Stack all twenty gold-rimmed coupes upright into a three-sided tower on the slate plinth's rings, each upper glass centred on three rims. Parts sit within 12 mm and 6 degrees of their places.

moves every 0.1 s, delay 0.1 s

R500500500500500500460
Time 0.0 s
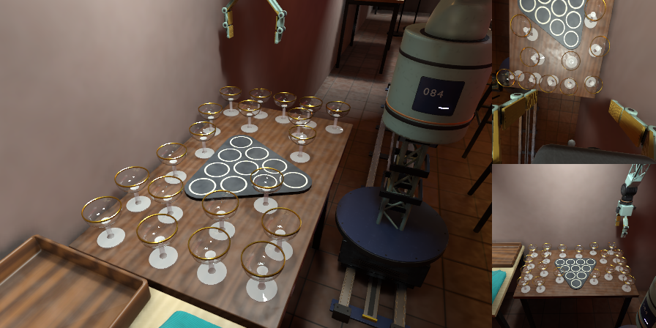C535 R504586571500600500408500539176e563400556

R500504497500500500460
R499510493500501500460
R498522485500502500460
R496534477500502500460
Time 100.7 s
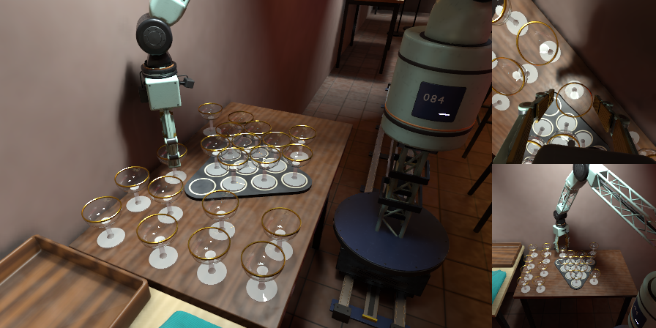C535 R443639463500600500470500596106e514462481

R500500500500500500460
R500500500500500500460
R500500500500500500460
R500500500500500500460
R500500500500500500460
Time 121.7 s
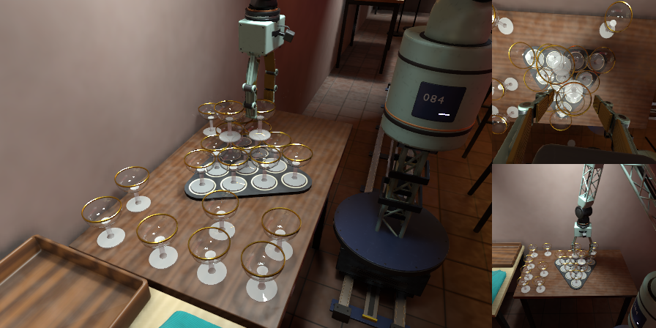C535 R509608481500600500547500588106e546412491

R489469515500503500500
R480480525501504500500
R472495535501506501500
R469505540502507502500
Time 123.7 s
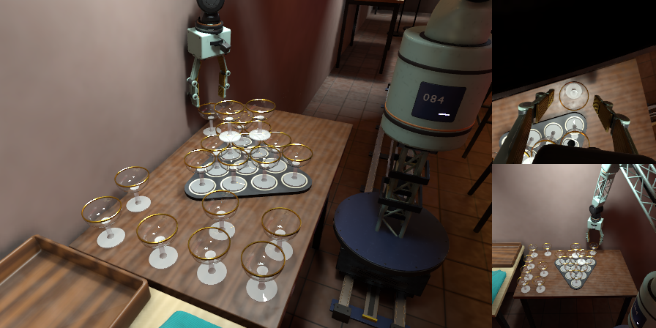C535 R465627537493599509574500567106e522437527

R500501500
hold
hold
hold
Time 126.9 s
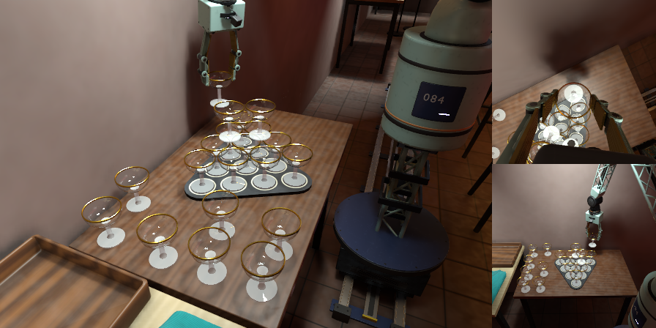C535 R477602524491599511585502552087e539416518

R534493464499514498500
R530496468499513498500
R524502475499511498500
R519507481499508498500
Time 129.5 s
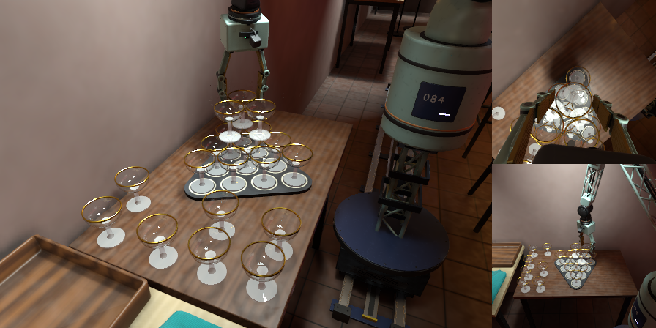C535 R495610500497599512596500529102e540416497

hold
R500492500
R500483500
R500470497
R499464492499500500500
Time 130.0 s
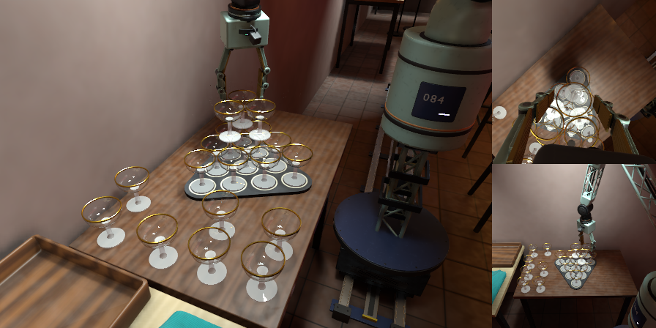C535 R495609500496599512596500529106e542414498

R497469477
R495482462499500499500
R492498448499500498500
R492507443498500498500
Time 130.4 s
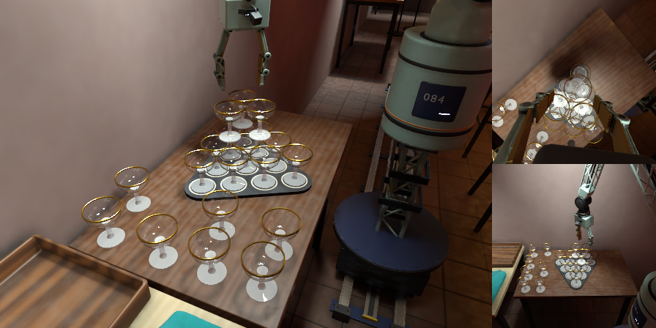C535 R494595492496599511596501529106e551406495

R492513441497500499500
R492515442
R493517443496500500500
R492517442496500500500
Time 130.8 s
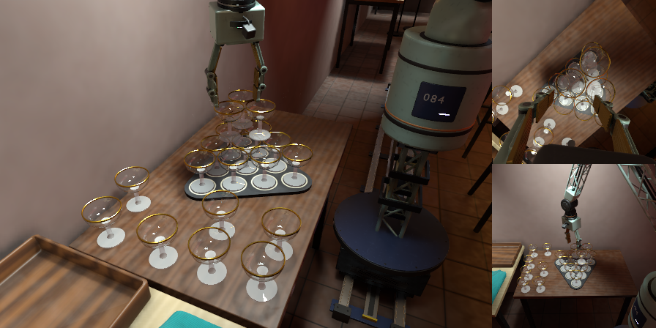C535 R491599468498600510596499529106e549413480

R492517443496500500500
R492517441496500500500
R493517442495499500500
R493516442
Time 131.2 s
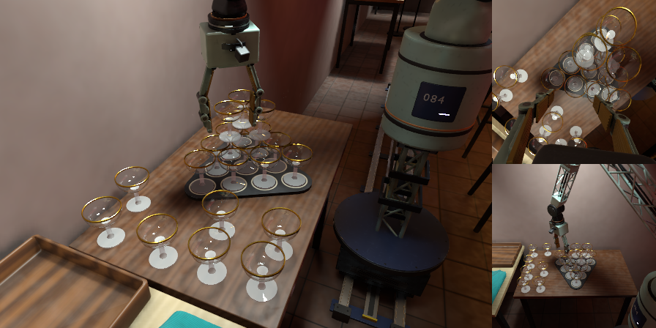C535 R489605447499600507596499529106e546421465

R492516443496500500500
R492518443496500500500
R492521446495500500500
R493525450
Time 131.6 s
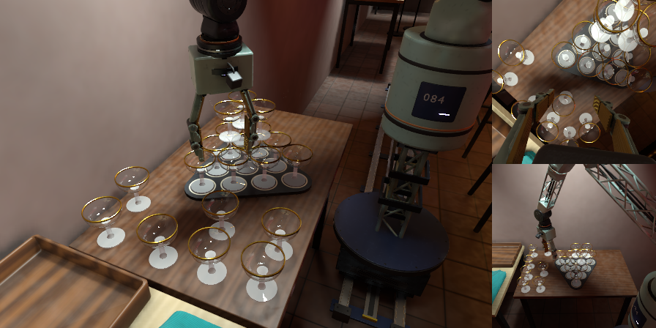C535 R485612421500600504596499529106e544431452

R495529465
R498531481497500501500
R499526493
R500517498
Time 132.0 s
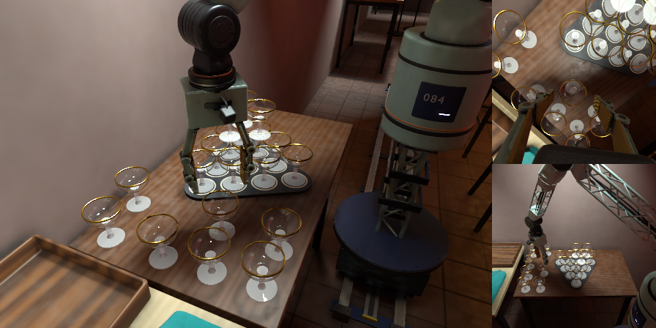C535 R484623406501600502596499529106e541443442

R500508500
hold
hold
hold
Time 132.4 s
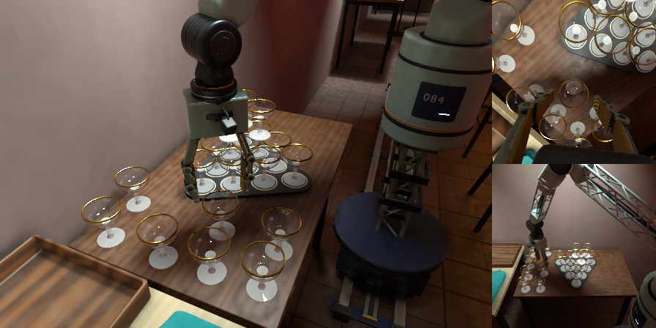C535 R484628405500600501596500529106e540446441

R499508500
R499516500
R500523500
R501523500
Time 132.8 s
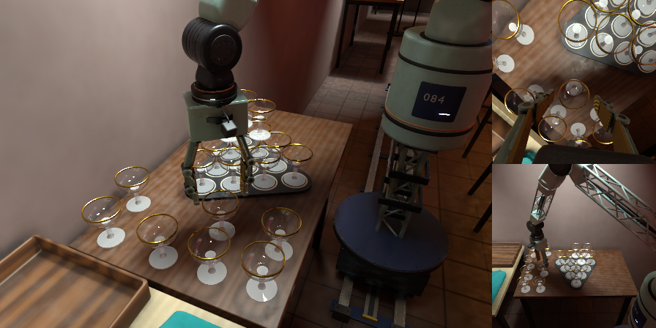C535 R484630405500600500596500529106e539448441

R501518500
R500512500
R500504500
hold
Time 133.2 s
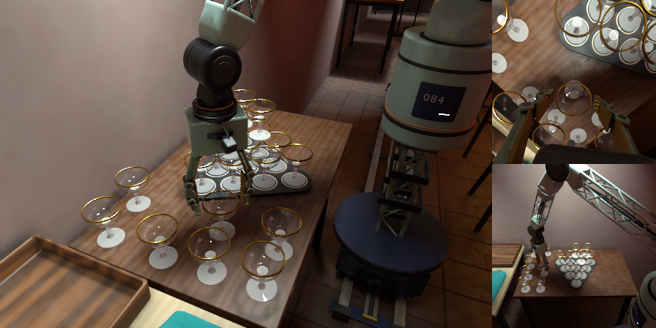C535 R484639405500600500596500529106e536454439

hold
R500500500500500500460
R500500500500500500460
R500500500500500500460
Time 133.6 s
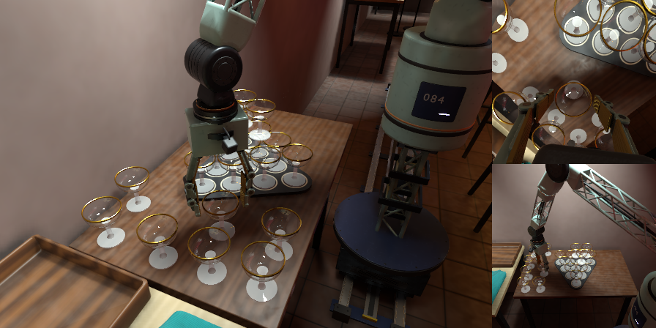C535 R484639405500600500596500529105e536454439

R500500500500500500460
R500500500500500500490
R500500500500500500490
R500499500500500500490
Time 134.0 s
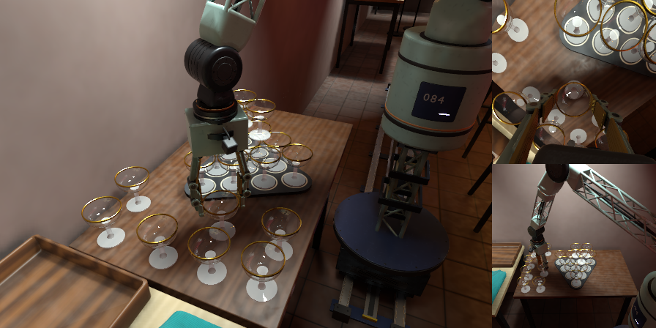C535 R484639405500600500596500529087e536454439

R500495500
R500488500
R500476500
R500465501
R502455506
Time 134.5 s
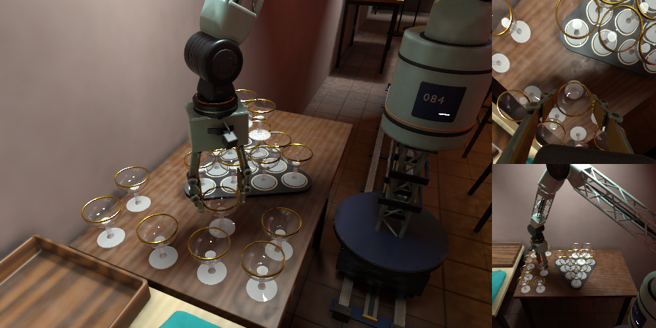C535 R484634405500600500596500529087e538450440

R504450513
R509454525
R513462535
R516471544
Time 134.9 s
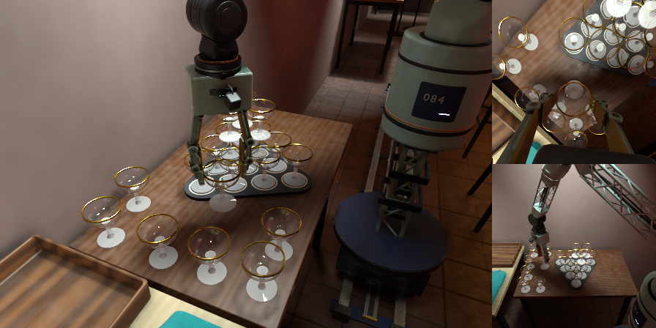C535 R486615411499600500596501529087e544434447

R518477549
R519482550
R519485551
R518487549
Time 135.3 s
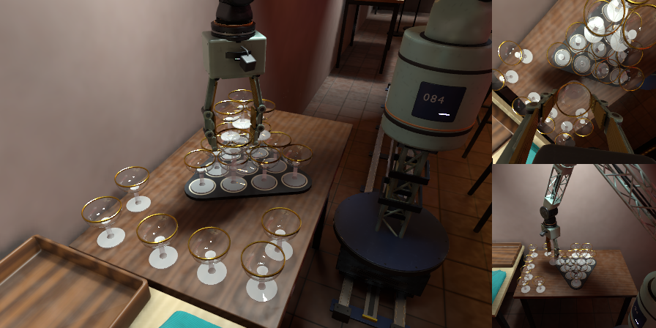C535 R493605430498600498596502529087e549421461

R516489545
R514495537
R511499529
R506505518
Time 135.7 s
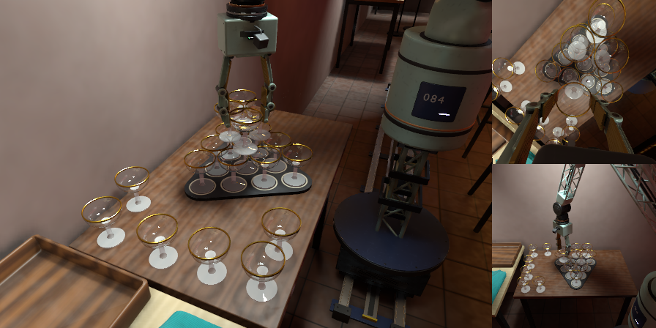C535 R498601446499600498596502529087e552412472

R503506509
R501505503
hold
hold
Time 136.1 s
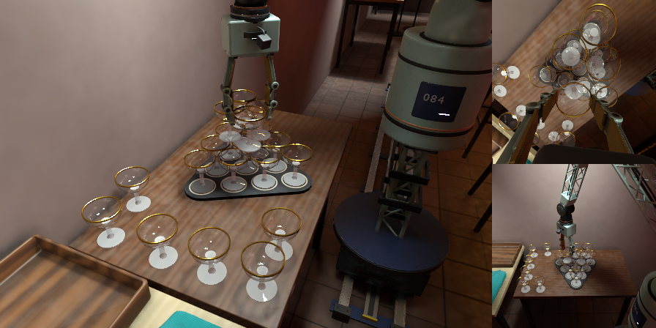C535 R501602453500600500596500529087e551413474

hold
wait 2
R499502504
R499505508
R499510512
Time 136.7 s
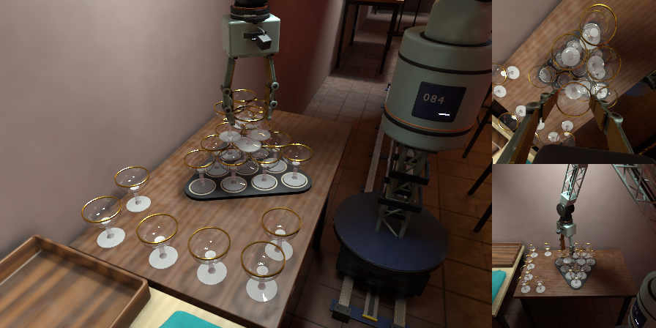C535 R501603453500600500596500529087e550413474

R499513513
R499513511
R499511508
R500507504
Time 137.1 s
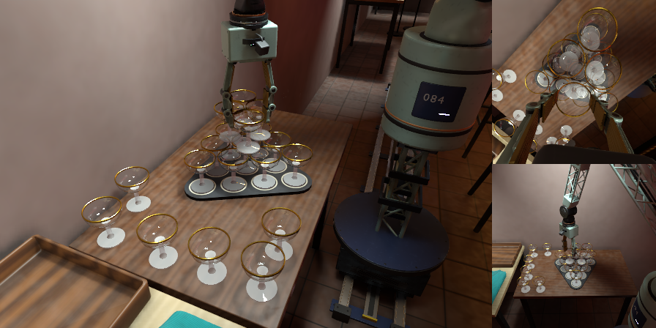C535 R500608458500600500596500529087e546416476

R500505501
R501503500
R500502500500500500518
R500501500
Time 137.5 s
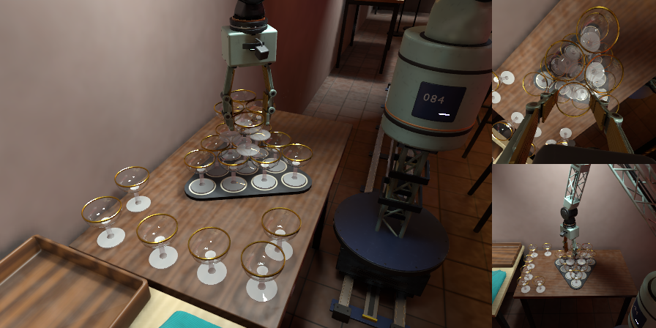C535 R500610459500600500596500529087e545418476

hold
hold
hold
hold
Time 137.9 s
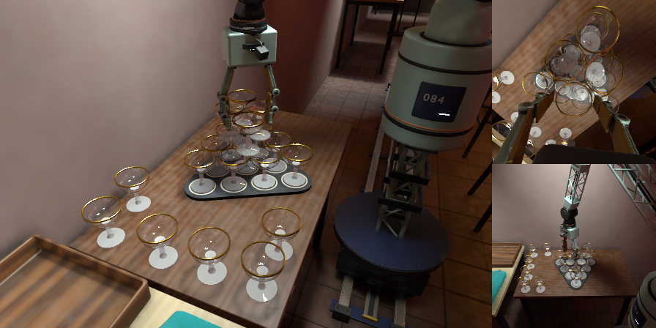C535 R500610459500600500596500529106e545418476

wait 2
R500492500
R500483500
R497470499500499500500
R492464497500497500500
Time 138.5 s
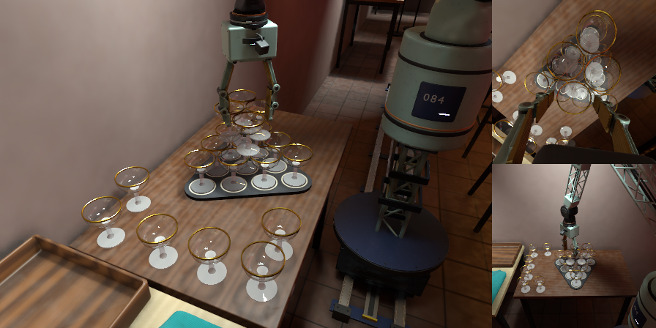C535 R500606459500600500596500529106e547416477

R479471493501492500500
R465484488501487500500
R452502483501484500500
R447512481501482500500
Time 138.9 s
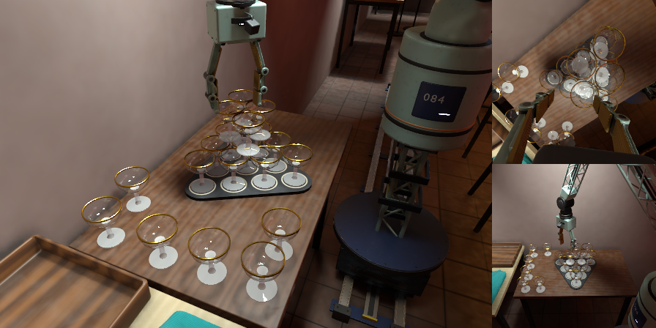C535 R492596457499600500592501539106e551411478

R445518481501481501500
R444521481501481502500
R446521481501482503500
R446521481500481504500
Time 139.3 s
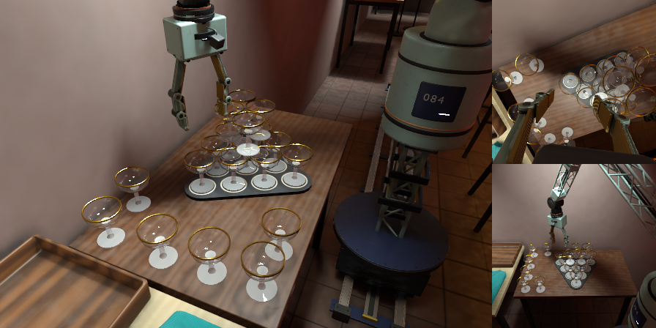C535 R471602449501600502579498561106e539425473

R446521481500481504500
R445521482500481504500
R445522480500481504500
R446523481499482504500
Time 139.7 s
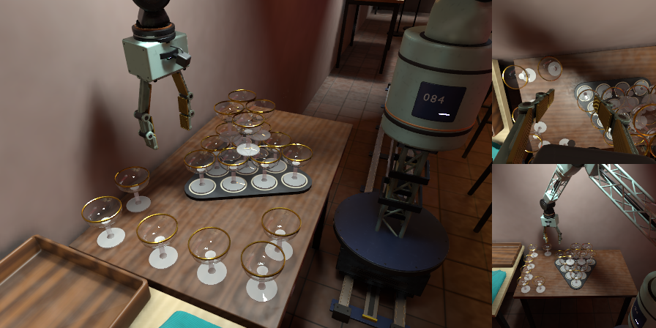C535 R449610441499600504560498580106e528442468

R448522482499483505500
R452523484499484505500
R465525487499488505500
R476527492499492504500
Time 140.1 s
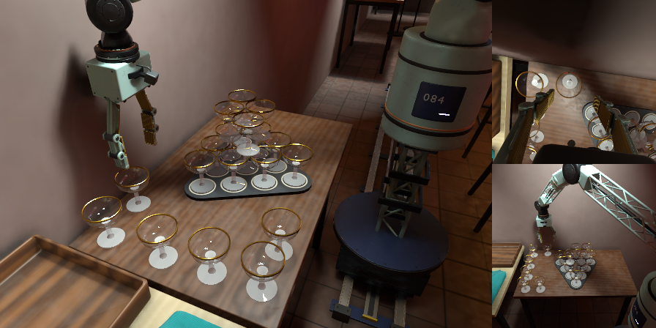C535 R426619433497600503536498593106e519462465

R488522496
R495516499
R499508500
hold
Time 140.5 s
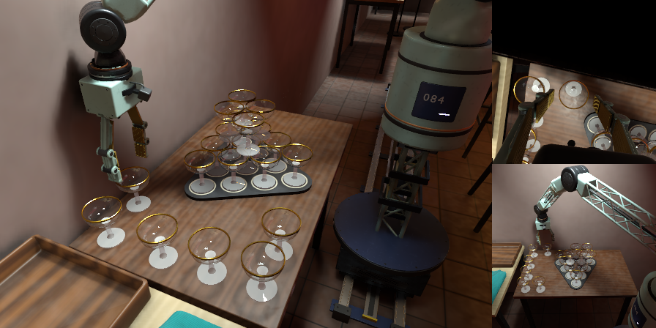C535 R422627431495600503531499595106e515473463

hold
hold
R500507500
R500516500
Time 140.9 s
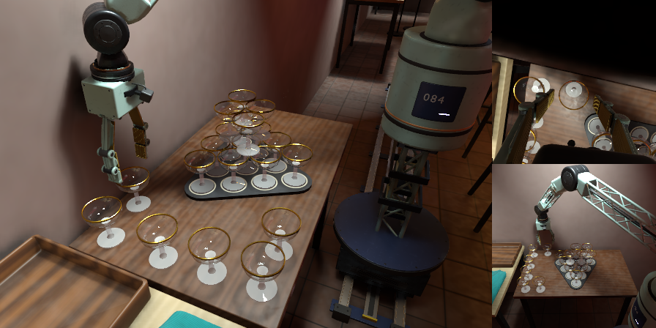C535 R422628431493600502531500595106e515472463

R500523500
R499524500
R500519500
R500512500
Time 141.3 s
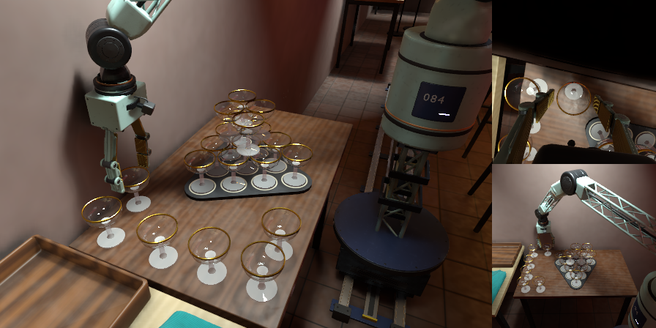C535 R422637431494600502531500595106e513478463

hold
R500502500
hold
R500500500500499500460
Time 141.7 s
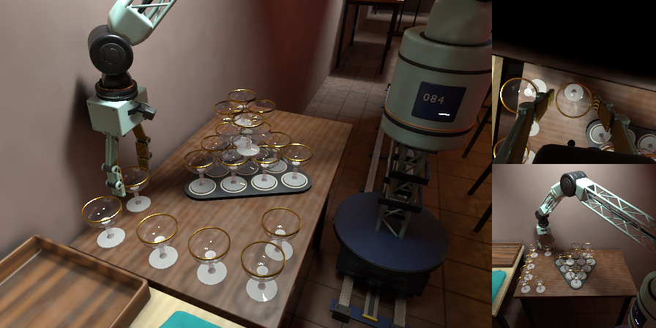C535 R422639431493600502531500595106e513480462

R500500500500499500460
R500500500500500500460
R500500500500500500460
R500500500500500500460
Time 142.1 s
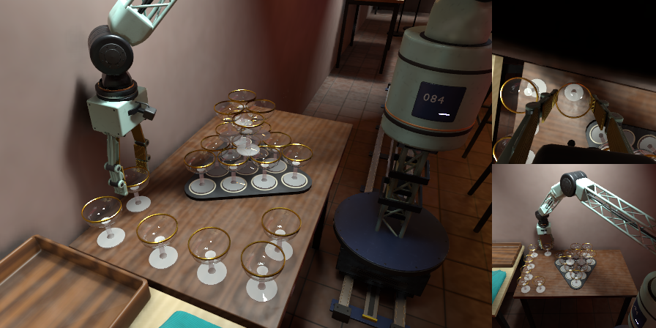C535 R422639431493600502531500595088e513480462

R500500500500500500490
R500499500500500500490
R500495500500500500490
R500488500
R500476500
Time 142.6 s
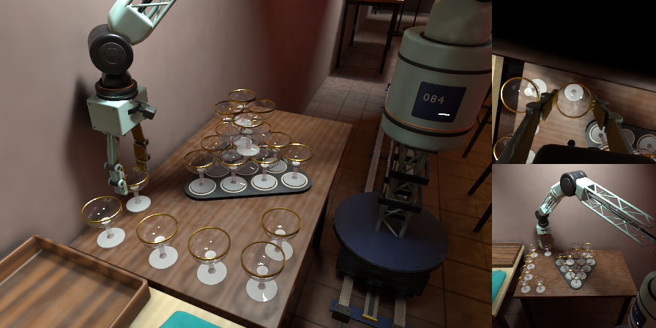C535 R422638431493600502531500595087e513479463

R501465500
R505454502500498500500
R513451505500495499500
R524454511500489499500
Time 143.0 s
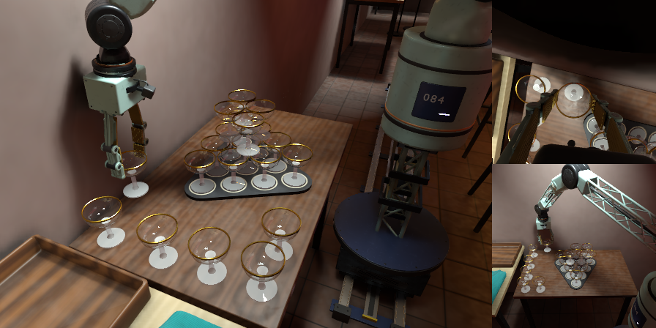C535 R423623432492600501529501596087e516469464

R534462515501485498500
R540472518501482498500
R543478518501481498500
R544483519501481497500
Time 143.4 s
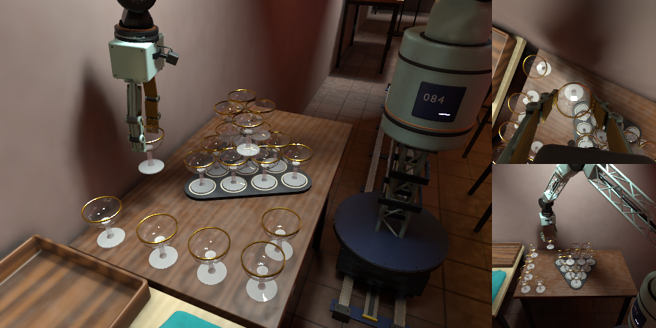C535 R437609438490600499507501600087e525447468

R544486519501481497500
R543489519501481497500
R542490518501481497500
R540491517501482497500
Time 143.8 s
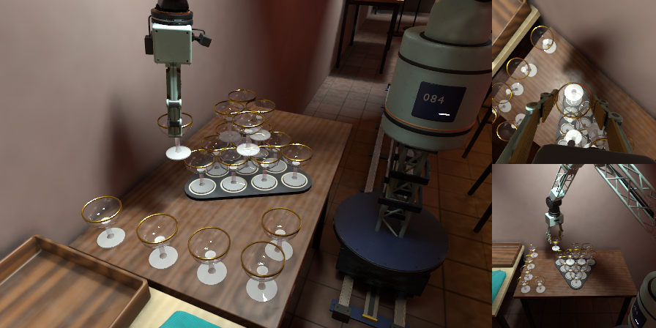C535 R455603446491600497480501598087e534431474

R537493515501484498500
R530497512501487498500
R523501510501490498500
R514505507501493497500
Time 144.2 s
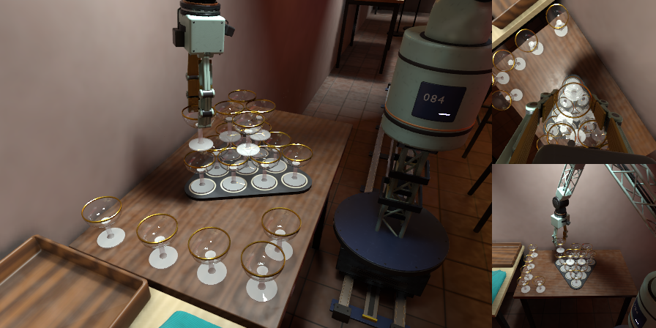C535 R469601452492600496459500591087e541421478

R507507504501496498500
R503505501
hold
hold
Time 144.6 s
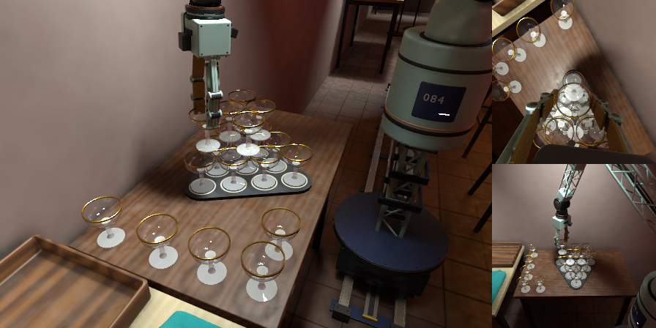C535 R472603453494600497454500589087e541421478

hold
R503502502
R506505505
R509509507
R511512508
